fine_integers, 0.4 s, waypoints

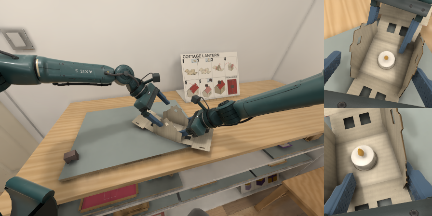R 495 40 34, 22 68 -70, 96 -26 5, 72. L 492 120 107, 19 -63 -75, -97 0 -25, 110. Base. Camera 114 23 393, 80 22 -56, 26 -96 0
49467,3992,3449,-20119,-15754,-8926,7206,49175,11986,10717,18080,-19832,9136,10999,0,0,0

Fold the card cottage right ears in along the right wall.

49497,3995,2997,-20161,-15872,-8917,7195,50364,10800,8936,16795,-20009,6569,10996,-9,-4,-1
